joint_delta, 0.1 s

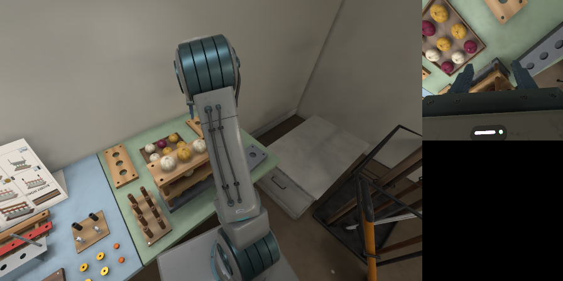R joints -3 29 -19 92 10 62 3, 582 -99 265, -1 0 -100, -37 -93 1, 66. Torso joints 560. Base. Camera -3 117 771, 62 -28 -73, -41 -91 0

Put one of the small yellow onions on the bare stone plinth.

R478565511440520491557500
